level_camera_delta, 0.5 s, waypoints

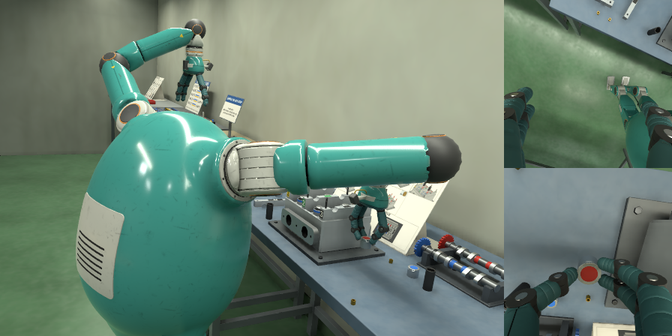R 346 438 1081, -1 100 0, -56 0 83, 23, tips 0 -21 145, 12 19 147, -12 20 147. L -199 145 1520, 0 100 0, 69 0 -72, 126, tips 0 75 145, 12 -74 147, -12 -74 147. Base. Camera 1400, 2 24 97, 100 -7 0

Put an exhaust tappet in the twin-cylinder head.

R498432572500418501485t500505499i500497499m500497499 L500500500500500500500
